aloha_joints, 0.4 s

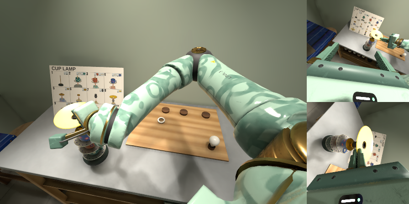R joints 97 33 -99 133 59 -102 -144, 489 -64 275, 81 18 -55, 54 12 83, 1. L joints 20 80 32 139 -104 85 -5, 386 278 469, 70 -48 -53, -56 -83 1, 110. Torso joints 331. Base. Head -39 40. Camera 135 -53 597, 59 -48 -64, -63 -78 0
[0.351, 1.390, 0.564, 2.425, -1.823, 1.488, -0.084, 1.00, 1.693, 0.578, -1.724, 2.322, 1.027, -1.784, -2.513, 0.01, 0.331, 0.000, 0.000, 0.000, -0.682, 0.699]

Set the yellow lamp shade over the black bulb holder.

[0.351, 1.390, 0.564, 2.425, -1.823, 1.488, -0.084, 1.00, 1.691, 0.589, -1.723, 2.291, 1.004, -1.735, -2.554, 0.00, 0.331, 0.000, 0.000, 0.000, -0.681, 0.699]
